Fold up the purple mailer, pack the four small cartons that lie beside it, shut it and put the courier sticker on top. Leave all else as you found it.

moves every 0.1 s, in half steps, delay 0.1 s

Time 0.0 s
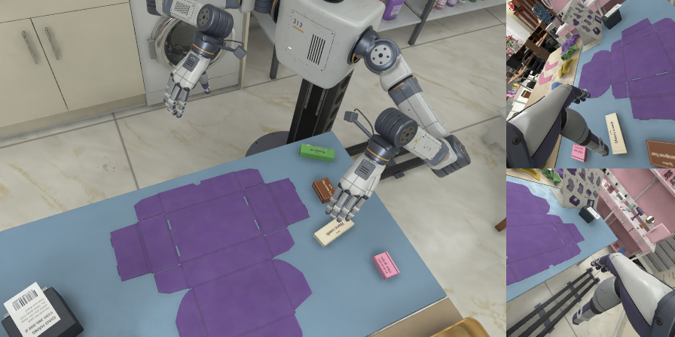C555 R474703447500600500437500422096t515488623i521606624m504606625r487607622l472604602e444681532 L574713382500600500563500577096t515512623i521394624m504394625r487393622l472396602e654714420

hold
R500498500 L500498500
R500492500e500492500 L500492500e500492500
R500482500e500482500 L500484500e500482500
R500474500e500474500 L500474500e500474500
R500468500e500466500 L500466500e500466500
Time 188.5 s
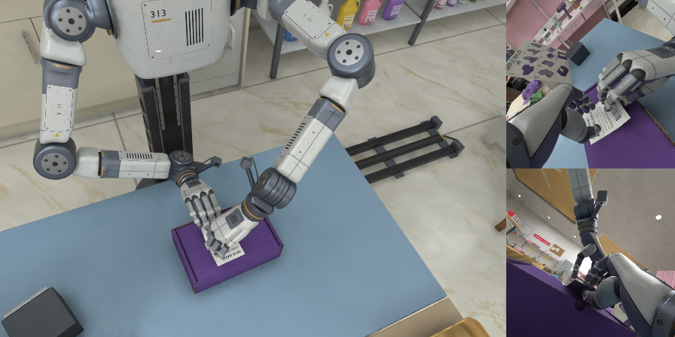C555 R495733369542538417517408466019t515529624i521563626m504562625r488562621l472564610e393711401 L501731358500600500590500544032t514476625i521430626m504429626r488429621l472427609e564640423

L500522500
Rt500500501 L500530500
Rt500501501 L500530500
Rt500502500 L500530500
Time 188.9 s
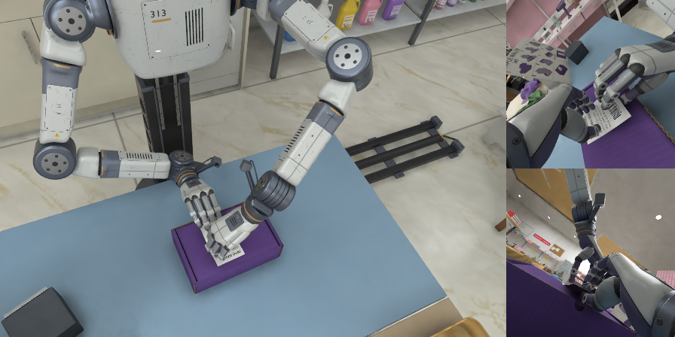C555 R495733369542538417517408466022t515525624i521563626m504562626r488563621l473565610e393711401 L501734358500600500590500544032t514476625i521430626m504429626r488429621l472427609e564643423

Rt500503500 L498530501
Rt500505499 L501526502
Li499498500
Rt501506499 L503526501t501500500i499497500
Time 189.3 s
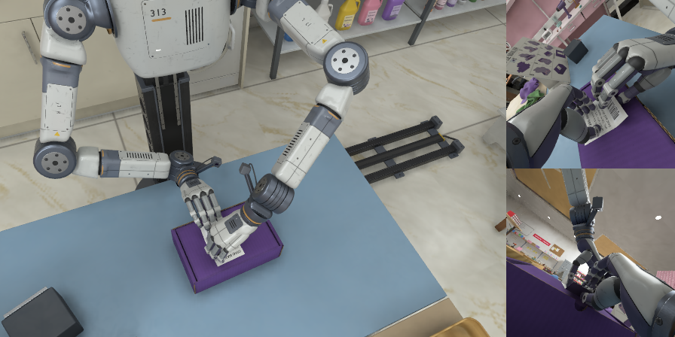C555 R494733369542538417517407466023t515525625i521563626m504562626r488563621l473565610e393711401 L501737358500600499589500545031t515477624i521431625m504430625r488429621l472427609e563646422

Rt501506499
Rt501506499 Lm500498501
R500500500t500506499 Li500496501
R499500503
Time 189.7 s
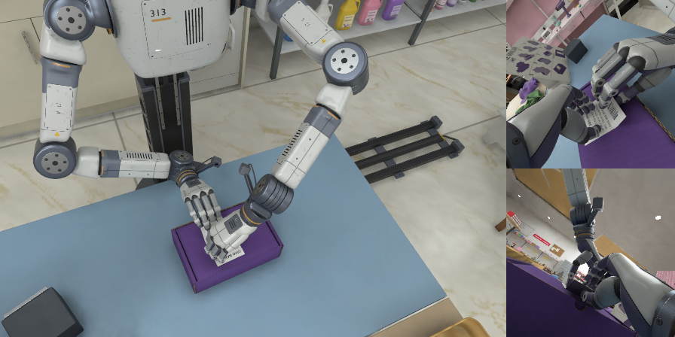C555 R494733369542538417517407466020t515528625i521563626m504562626r488563621l473565610e393711401 L500737357500600500590500544031t515477624i521431625m504431625r488429621l472427609e563646422

R498500505 Lm500497501
R494500508t500505498 Li500496501
R493500511 Lt501499501i500495501
R494500513t500507498 Lm499497502
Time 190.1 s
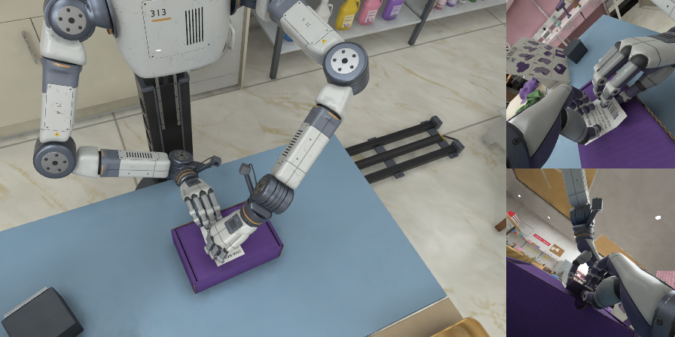C555 R494733370542538417517407466020t515528625i521563626m504562626r488563621l473565610e392711402 L501737357500600500590500544031t515477624i521431625m504430625r488429621l472427609e563646422

R493498515
R492496518t500508498 Lm499497502
R492496520 Lt499500500
R491496522t500508497 Lt498500500
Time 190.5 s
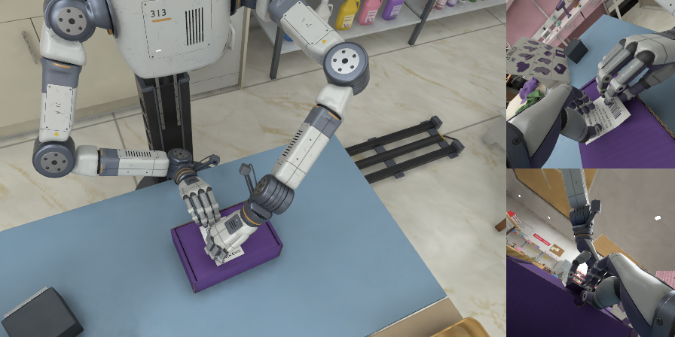C555 R493733372541538417517407466020t515528625i521563626m504562626r488563621l473565610e391712402 L501736357500600500590500544032t517476625i521429625m504430625r488429621l472427609e563646422

R490496525
R490498527 Lt497500500m500496502
R493498522 Lt496500500i499499501
R497498516
